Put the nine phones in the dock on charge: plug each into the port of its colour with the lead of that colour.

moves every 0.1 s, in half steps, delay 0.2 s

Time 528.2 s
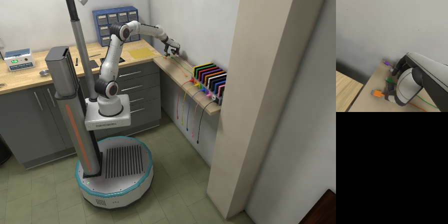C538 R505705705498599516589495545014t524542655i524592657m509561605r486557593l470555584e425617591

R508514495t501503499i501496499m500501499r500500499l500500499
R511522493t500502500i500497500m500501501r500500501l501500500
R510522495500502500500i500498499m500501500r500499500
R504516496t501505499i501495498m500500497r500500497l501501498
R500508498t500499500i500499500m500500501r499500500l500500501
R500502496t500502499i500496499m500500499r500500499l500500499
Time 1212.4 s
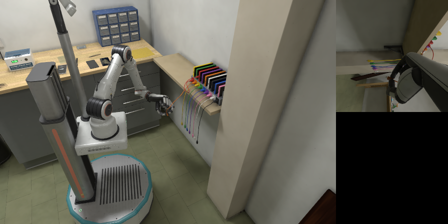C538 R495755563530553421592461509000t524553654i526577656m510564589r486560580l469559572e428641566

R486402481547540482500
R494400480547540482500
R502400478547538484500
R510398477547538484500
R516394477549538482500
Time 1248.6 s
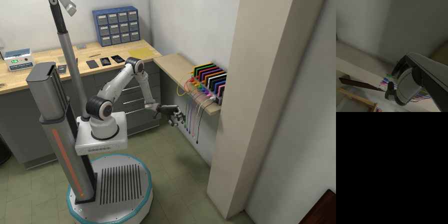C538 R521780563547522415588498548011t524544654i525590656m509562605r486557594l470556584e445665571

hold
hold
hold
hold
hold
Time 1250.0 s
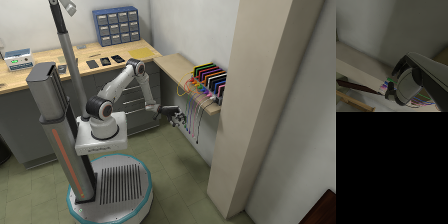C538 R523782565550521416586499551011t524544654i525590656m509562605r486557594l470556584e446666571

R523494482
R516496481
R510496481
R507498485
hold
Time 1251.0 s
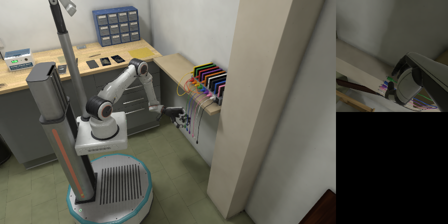C538 R530780560550521416586501551009t524545654i525589657m509562605r486557594l470556584e451665567

Rt500502500i501495500
Ri501495500
Rt500503500i501495500
Rt500503500i500495500
Rt500504500i500495500
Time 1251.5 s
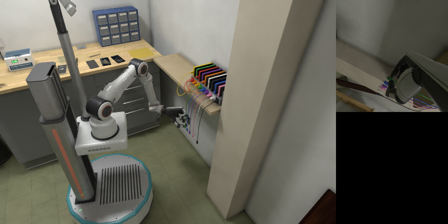C538 R530780559550521416586501551001t524550654i526581657m509562605r486557594l470556584e451665567

Rt500504500i500495500
Rt500502499i500497498
Rt501506496i501493495m500500496r500500497l500500497
Rt502511493i503489492r500500496
Rt502512494i502488493m500500495r500500496l501500496
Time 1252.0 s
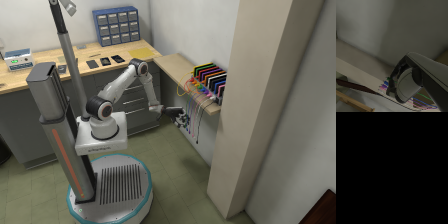C538 R530780559550521416586501551000t524552655i526578657m509562605r486557594l470556584e451665567

Rt502512495m500500495r500500496l501501496
Rr500500496
Rm500500496r500500496l501501497
Rm500500496r499501496l500501497
hold
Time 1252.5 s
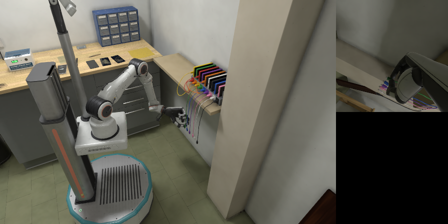C538 R530780560550521416586501551000t524553654i526577656m509562597r486557587l470557578e451665567

R498496498m500500496r499501496l500501497
R494492495502502500500m500500496r500501496l500501497
R485488491504504498500
R471480486508506497500m500501497r500502498l500501498
R456470481510508495500
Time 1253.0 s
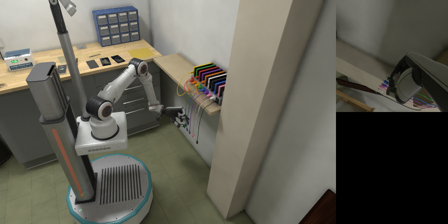C538 R529780559549521415587501550000t524553654i526577656m510562591r486558581l469558574e450664567

R446458476513512493500
R438448473519516490500r499502499
R436438473527522488500
R436428473531528487500
R442422477537534485500
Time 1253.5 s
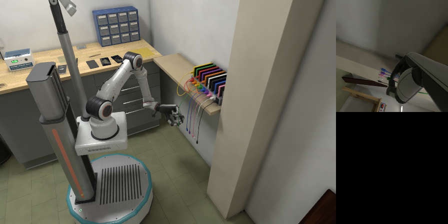C538 R515770553542531415591489541000t524553654i526577656m510563589r486560580l469559572e444653566

R450420482541536483500
R459416485543538480500
R465412487543540480500
R471408490545542480500
R477408494545540482500
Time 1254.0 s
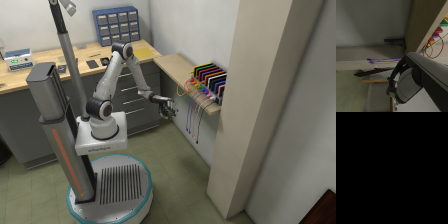C538 R501751548524558422594466504000t524553654i526577656m510563589r485561579l469559572e433631555

R486404497547540480500
R490400501547542480500
R496400504547540482500
R500398506547540480500
R504400506545540480500
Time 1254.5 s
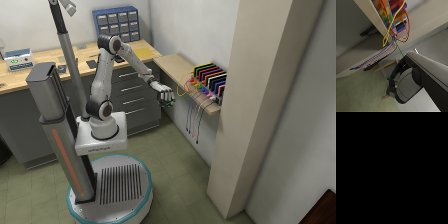C538 R496727548512585449580461454000t524553654i526577656m510563589r485561579l469559572e422613533

R509400509543538482500
R519402516541534483500
R532408521537530485500
R551414532531526487500
R566420541525522490500
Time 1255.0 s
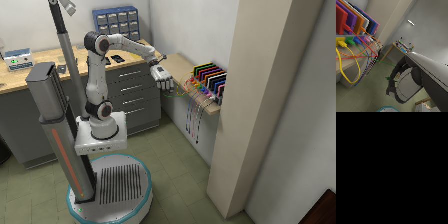C538 R499702554516597483552477418000t524553654i526577656m510563589r485561579l469559572e412605514

R582434551518516497500
R591452559512510503500
R591474563506506505500
R585488563505502508500
R575504558503498510500
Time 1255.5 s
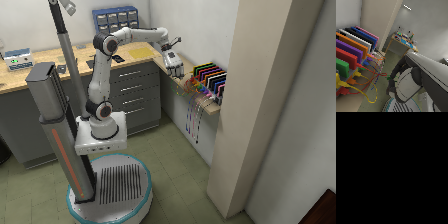C538 R519684568517599498537492407000t524553654i526577656m510563589r485561579l469559572e421608520

R562514547501498508500
R545516534500498506500
R528514524
R515508513500498500500
R508506505
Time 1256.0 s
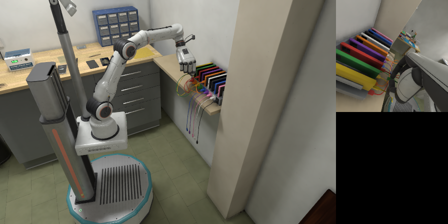C538 R535686582508600499537496407000t524553654i526577656m510563589r485561579l469559572e440622537

hold
R500498498502498498500
hold
hold
hold
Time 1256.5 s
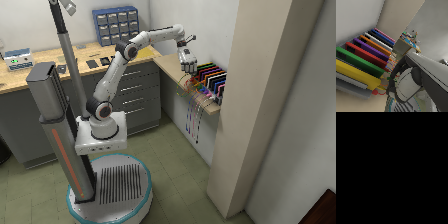C538 R537687584509600499538496408000t524553654i526577656m510563589r485561579l469559572e442625539

R504502502
R510506503498502502500
R512508505
R512506505498502502500
R506502503
hold
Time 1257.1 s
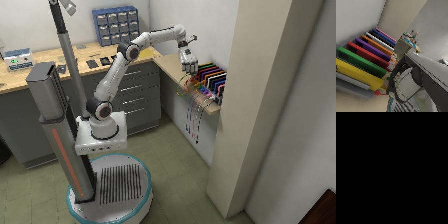C538 R539689585508600498537495407000t524553654i526577656m510563589r485561579l469559572e445628541

hold
hold
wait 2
R500496498
R502498498
R504498498
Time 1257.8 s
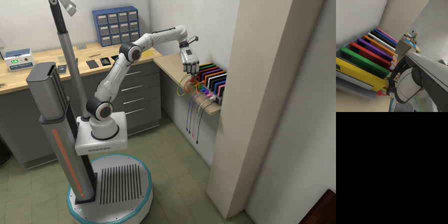C538 R540689586507600497537495407000t524553654i526577656m510563589r485561579l469559572e446630543

hold
R500498498
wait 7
R498500496
hold
hold
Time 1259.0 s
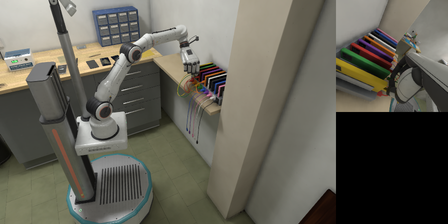C538 R541689586507600497537495407000t524553654i526577656m510563589r485561579l469559572e447630543

hold
R500498498500502502500
R502500498502504502500
hold
R498498498502502500500
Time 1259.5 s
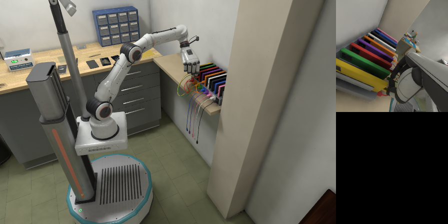C538 R541689586506600498536495407000t524553654i526577656m510563589r485561579l469559572e447631543

R498498498
hold
hold
R502498498498500500500
R504498500496500498500
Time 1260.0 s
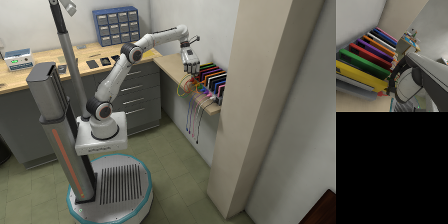C538 R541689586506600499534497406000t524553654i526577656m510563589r485561579l469559572e447631543

hold
hold
hold
hold
hold
hold
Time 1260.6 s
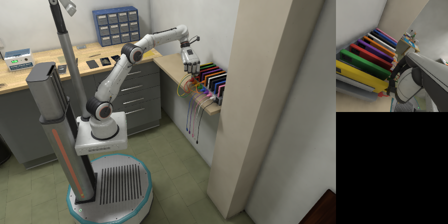C538 R541689586507600497534495406000t523553654i526577657m510563589r485561579l469559572e448632544

hold
R502500498t505517492i504482490
R502502500t505518491i504481489
R504502500t505519490i504480488
R504502500t505520490m500501500
R504502500
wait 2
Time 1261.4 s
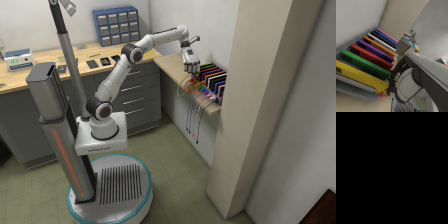C538 R541689586507600497534495406000t523554654i527577657m510564589r485561579l469559572e448632544

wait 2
R506504502
hold
R508504503
hold
R506504502
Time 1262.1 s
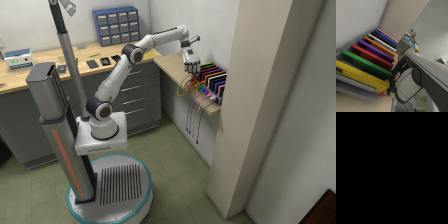C538 R542689587507600497534495406000t523554654i527577657m510564589r485561579l469559572e449633545

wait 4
R506504502t508519491i504480487
R508504501
hold
Rt506519490
hold
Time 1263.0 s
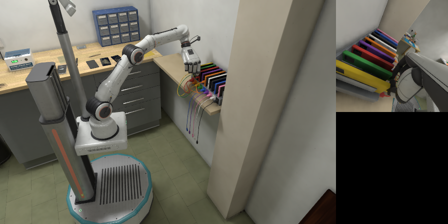C538 R542689587507600497534495406000t521554654i526577657m510564589r485561579l469559572e449634545

hold
hold
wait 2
R500504496t503510495i502489494
R494504495t500499500i500499500
R494502495i500501500
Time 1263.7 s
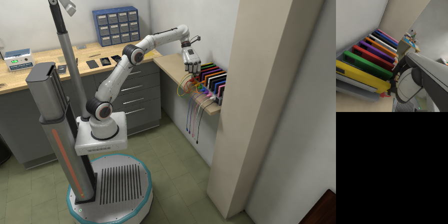C538 R543689587508600497534495406000t521554654i526577657m510564589r485561579l469559572e449634545

Rt500498500i500502500
R496498498t500498500i500503500
R496496498t500497500i500503500
R496490496t502492501i499509499m500498506r500498505l501498504
R496484496t503491501i499507499m500497510l500498504
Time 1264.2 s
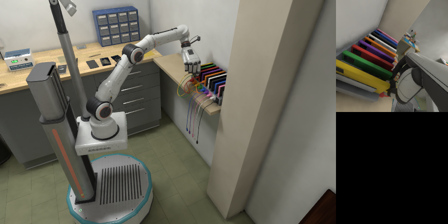C538 R542689587507600497534495406000t521552654i526580658m510564589r485561579l469559572e449633545

R494482497t503496501m499497511r500498510l501497508
R492486495t502501500m499500509r500498507l500499505
R483486485500500498500i500499500m499501506r500500505l501500505
R472482476502500496500t501499500i500502500m500500503r500500503l501500502
R455478462502500494500m500500503r500500503l501500502
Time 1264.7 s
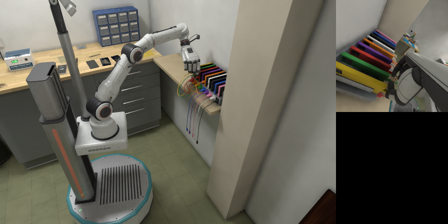C538 R541686586507600497534495406007t524546655i525588657m509561602r486558590l469556580e448632544

R444480448501500490500l500500502
R431490439501498488500r500499502l500500502
R424502434499496490500
R416516429495496492500l501499501
R410530425494494495500
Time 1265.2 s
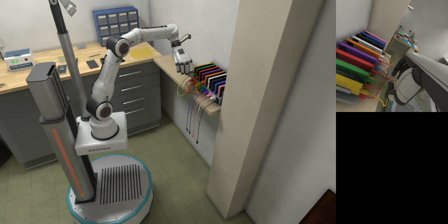C538 R528683574516599499536493407010t525544655i525590657m509561605r486557593l469556584e433616531

R408548427488492499500
R414560433482488503500
R433572445477482510500
R446580454469478515500
R463586465463474517500
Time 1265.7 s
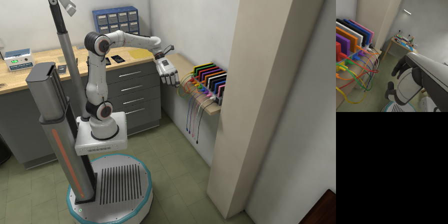C538 R506695555520598492544484412010t525544655i525590657m509561605r486557594l470555584e413605512

R478590476461472517500
R488592481457468520500
R495592486455466520500
R499592488455464520500
R501596488455464520500
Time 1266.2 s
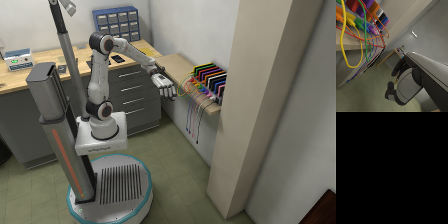C538 R498718546512591461569465437010t525544655i525590657m509561605r486557594l470555584e416607519

R505592490457464518500
R509592493457464518500
R516586497459464517500
R518578501463468517500
R518566503469472515500
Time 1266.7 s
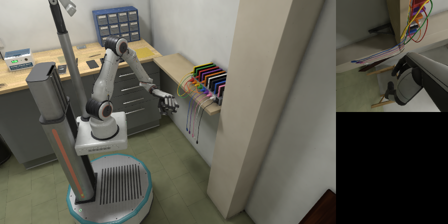C538 R500743542516569430590460481010t525544655i525590657m509561605r486557594l470555584e428619541

R518548505477478510500
R514532505485484507500
R510520501490490505500
R506510500496494502500
hold
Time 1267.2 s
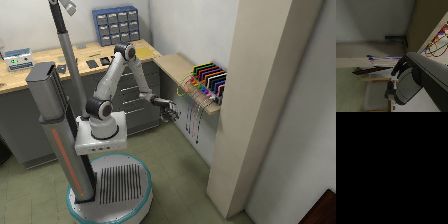C538 R505756543525552418595469510010t525544655i525590657m509561605r486557594l470555584e436633555

hold
hold
hold
R504508504496496502500
R513518509492492505500
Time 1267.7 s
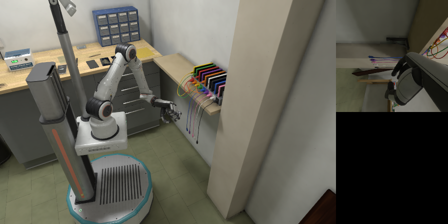C538 R506757543526551418595470512010t525544655i525590657m509561605r486557594l470555584e437635556

R527536516485486507500
R540554523475480510500
R549570530467474513500
R555576534465470515500
R551572530469472513500
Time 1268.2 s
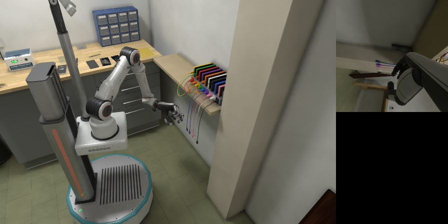C538 R513766547533540415594479527010t525544655i525590657m509561605r486557594l470555584e441643561

R544562526473474512500
R532542517483480509500
R519526510490486505500
R508510505496492502500
hold
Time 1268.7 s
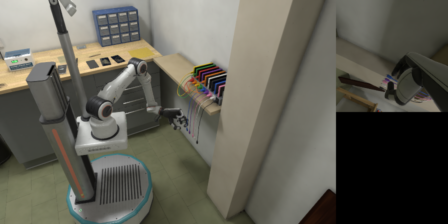C538 R526781555548522415587499549010t525544655i525590657m509561605r486557594l470555584e450663567

hold
hold
hold
R506498496502500498500
R511496493
R521494490502502496500
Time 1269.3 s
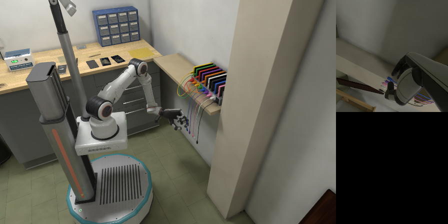C538 R526782556550521416586500551010t525544655i525590657m509561605r486557594l470555584e450665567

R527492488503502494500
R523494482
R516496481
R510496481500498498500
R507498485
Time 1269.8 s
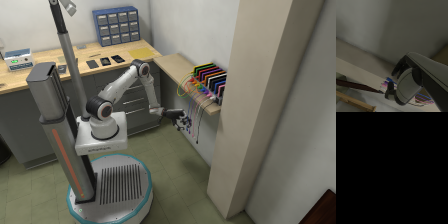C538 R532781553549521416587496550010t525544655i525590657m509561605r486557594l470555584e454665565

hold
hold
R498498498
Rt499505500i500495500
hold
Ri500495500
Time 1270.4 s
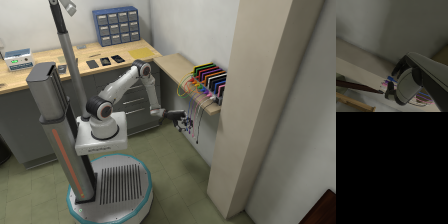C538 R534781550550521416586495550010t525544655i525590657m509561605r486557594l470555584e455665563

Rt500503500i500494500
Ri501494500
Rt501503500i501494500
Rt501503500i501494500
Rt500504500i500494500
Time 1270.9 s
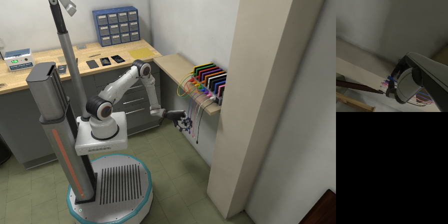C538 R534781550550521416586495550001t524550655i525582657m509561605r486557594l470555584e455665563

Rt500499499i500499499
Rt501507496i501493495m500500498r500501498l501500499
Rt502514492i503486490m500500496r500500496l501501496
Rt503520489i504481488m500500495r500500496
Rt503519491m500500495r500500496l501501496
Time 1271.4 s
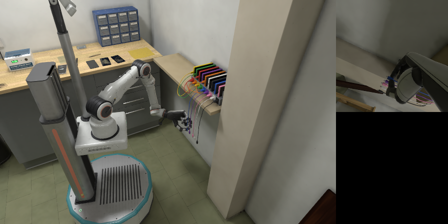C538 R534781550550521416586495550000t524552654i526578657m509561605r486557593l470555584e455665563

Ri504483490m500500495r500500496l501501497
Rm500500496r500501496l501501497
Rm500500496r500501496l500501497
Rm500500496r500501496l500501497
R496496496502502500500
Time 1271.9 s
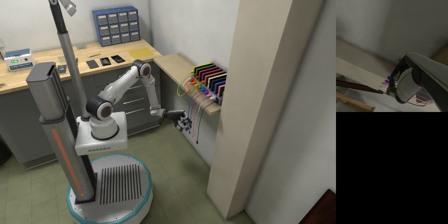C538 R534781550550521416586495550000t524554653i526576656m509562597r486557587l470557578e455665563

R490490495m500500496r500501496l500501497
R479482490506504498500
R464474483510506495500m500501497r499501497l500501498
R452462478514510495500
R442450477517516493500m500502498r499502499
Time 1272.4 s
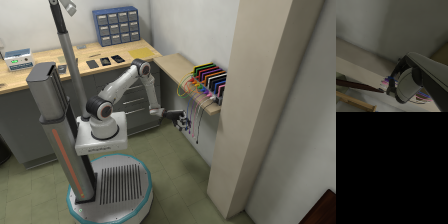C538 R531779549549522416587494549000t524554653i526576656m509562591r486559581l469559574e454663563

R438440475523522490500
R436432473529526488500
R440424475535530485500
R446418480539534485500
R455414484543538482500
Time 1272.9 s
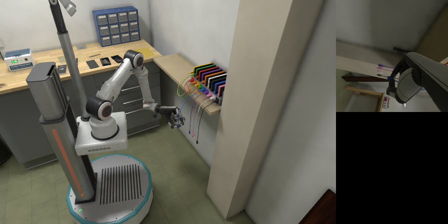C538 R516766542539536415592478533000t524554653i526576656m509564589r485560580l469559573e445646561

R464414483545538482500
R472410482547540482500
R482406481547540482500
R493402483547540482500
R500402480547540482500
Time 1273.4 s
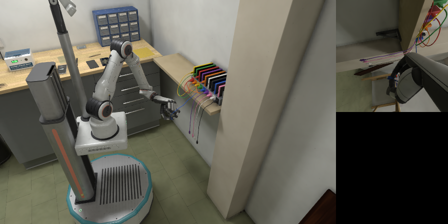C538 R504746538521565427591460490000t524554653i526576656m509564589r485560580l469559573e432623544

R506400477547540482500
R512400477545538482500
R518398476545538480500
R522398478545538480500
R532404479541534483500
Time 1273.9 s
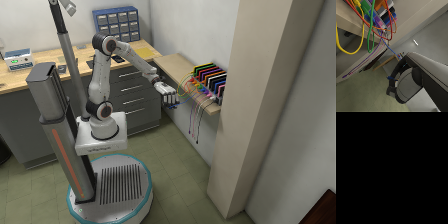C538 R504721534513590458572462442000t524554653i526576656m509564589r485560580l469559573e418607518

R547408484535530485500
R565412489531526487500
R582420493525520490500
R596434496519516492500
R610450501512512495500
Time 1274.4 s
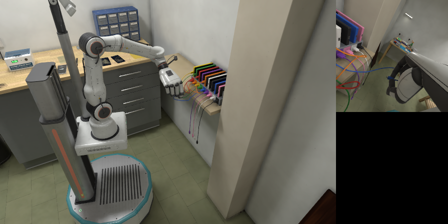C538 R515696532518598490545482412000t524554653i526576656m509564589r485560580l469559573e409604504

R617470505506510498500
R613488507504508500500
R599504506
R583516505498502498500
R565520505498502498500
